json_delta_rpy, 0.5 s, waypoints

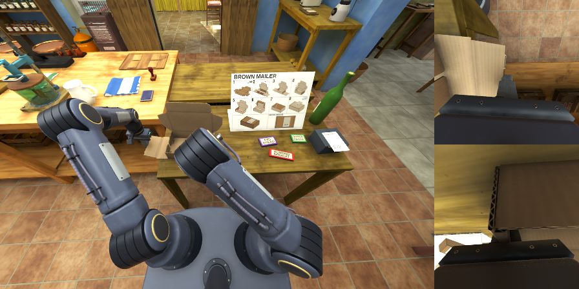R 539 40 22, 62 -4 -79, 0 100 -5, 12. L 515 430 21, 1 2 -100, 1 100 2, 0. Base. Head 2 54. Camera 43 6 705, 58 2 -81, 4 -100 0

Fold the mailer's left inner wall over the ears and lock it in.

{"right": {"position": {"x": 1.8, "y": -1.5, "z": -13.2}, "rotation": {"roll": -1.2, "pitch": -1.8, "yaw": -0.7}, "grip": 0.09}, "left": {"position": {"x": -0.1, "y": -32.3, "z": 42.5}, "rotation": {"roll": -0.9, "pitch": 0.2, "yaw": -0.3}, "grip": 0.05}, "base": {"forward": 0.0, "left": -0.2, "turn_left": 0.0}, "head": {"pan": 0.1, "tilt": 0.0}}
